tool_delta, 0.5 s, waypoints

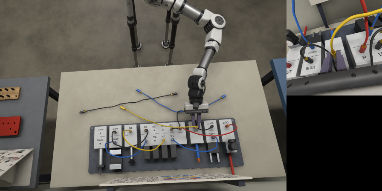R 226 1032 194, 5 56 -82, -100 1 -5, 14. Base. Camera 1110, -4 94 33, 100 4 0

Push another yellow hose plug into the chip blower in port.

R489500508500499500486 B500500500
